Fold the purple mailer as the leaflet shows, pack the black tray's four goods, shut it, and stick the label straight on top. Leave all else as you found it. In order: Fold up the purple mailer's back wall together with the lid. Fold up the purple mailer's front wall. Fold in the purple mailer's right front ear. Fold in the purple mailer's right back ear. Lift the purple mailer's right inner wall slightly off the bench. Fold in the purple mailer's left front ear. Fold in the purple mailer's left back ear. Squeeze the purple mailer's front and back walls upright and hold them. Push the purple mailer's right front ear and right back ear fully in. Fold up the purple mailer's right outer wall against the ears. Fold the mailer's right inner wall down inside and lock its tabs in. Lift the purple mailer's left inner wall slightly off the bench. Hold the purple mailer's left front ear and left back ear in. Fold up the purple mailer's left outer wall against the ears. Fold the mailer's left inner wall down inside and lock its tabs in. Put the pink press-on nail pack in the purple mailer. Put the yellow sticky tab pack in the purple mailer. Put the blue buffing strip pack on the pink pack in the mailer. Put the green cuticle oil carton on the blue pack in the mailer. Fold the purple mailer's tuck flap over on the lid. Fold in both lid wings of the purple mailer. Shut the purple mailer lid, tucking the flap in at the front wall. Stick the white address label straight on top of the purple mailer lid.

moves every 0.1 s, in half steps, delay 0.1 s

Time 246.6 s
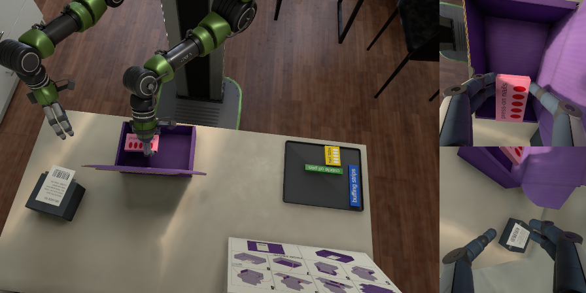C567 R391717358532571437532429437055t500464645i512535647m488536647e418676458 L451732354500600500495500400051t500534645i512466646m488466647e513674433

hold
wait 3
L504500501
hold
hold
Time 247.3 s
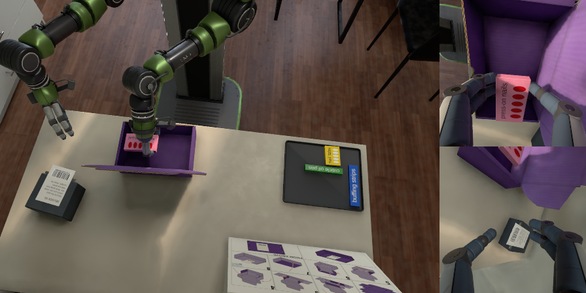C567 R391717358532571437532429437055t500464645i512535647m488536647e418676458 L451732354500600500494500400051t500534645i512466646m488466647e513674433

hold
hold
L503530500
L503560500500498500500
L506580499
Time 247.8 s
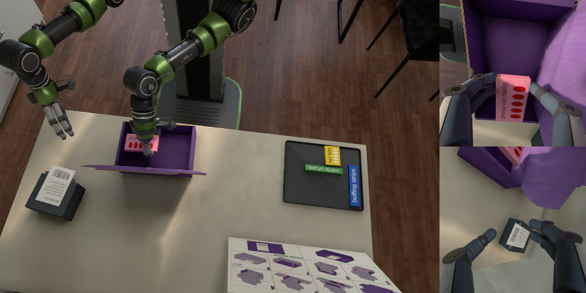C567 R391717358532571437532429437055t500464645i512535647m488536647e418676458 L452736354500600500495500400051t500534645i512466646m488466647e513674433

L504582501
L503574502
L503562502
L500546503
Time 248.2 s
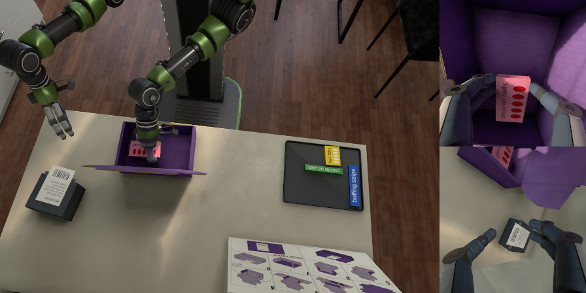C567 R391717358532571437532429437055t500464645i512535647m488536647e418676458 L452747354500600500495500400051t500534645i512466646m488466647e512673432

L502532501
L502520501
hold
L502504501
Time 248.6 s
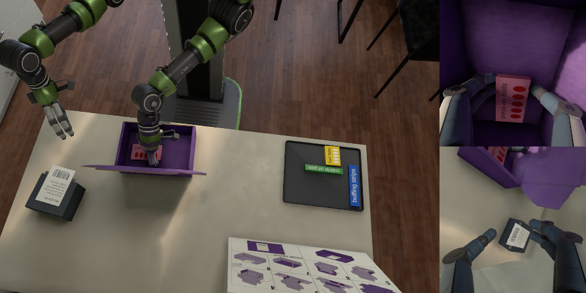C567 R391717358532571437532429437055t500464645i512535647m488536647e418676458 L452752354500600500495500400051t500534645i512466646m488466647e511673431

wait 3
Lt500496500i500504500m500504500
Lt500501500i500501500m500501500
Lt500502500i500498500m500498500
Lt500503500i500497500m500497500
Lt500503500i500496500m500496500
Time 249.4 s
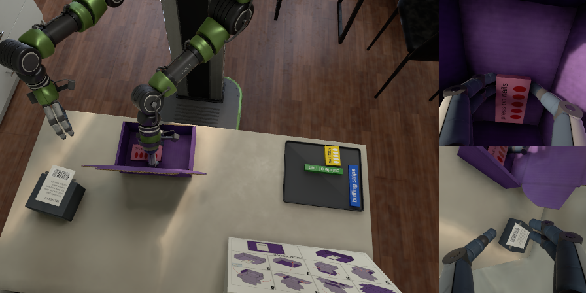C567 R391717358532571437532429437055t500464645i512535647m488536647e418676458 L452752354500600500495500400054t500537645i512465646m488465646e511673431

Lt500505500i500494500m500494500
Lt500504500i500494500m500493500
Li500494500m500493500
Li500495500
